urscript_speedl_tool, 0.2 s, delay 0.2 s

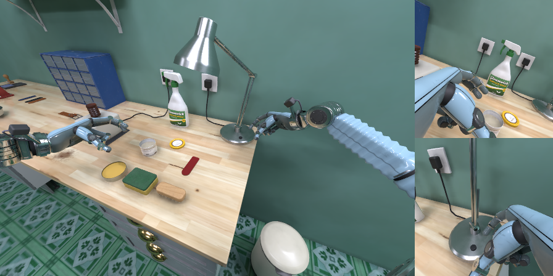R 192 351 513, -70 70 -12, 4 21 98, 52, tips 16 36 127, 16 142 127, 7 69 81, -10 63 71, -20 61 62. L -316 307 418, 86 52 0, -2 4 -100, 100, tips 16 -31 128, 26 -147 128, 7 -147 127, -9 -63 72, -21 -61 62. Camera 435, 0 60 80, 100 0 0

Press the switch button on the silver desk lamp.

speedl(in_tool([0.028, -0.014, 0.089, 0.00, 0.00, 0.00]), a=5) # right
rq_move(131) # right
set_thumb([0.000, 0.000, 0.000]) # right
set_index([0.000, 0.000, 0.000]) # right
set_middle([0.000, 0.000, 0.000]) # right
set_ring([0.000, 0.000, 0.000]) # right
set_little([0.000, 0.000, 0.000]) # right
speedl(in_tool([0.000, 0.000, 0.000, 0.00, 0.00, 0.00]), a=5) # left
rq_move(18) # left
set_thumb([0.000, 0.000, 0.000]) # left
set_index([0.000, 0.000, 0.000]) # left
set_middle([0.000, 0.000, 0.000]) # left
set_ring([0.000, 0.000, 0.000]) # left
set_little([0.000, 0.000, 0.000]) # left
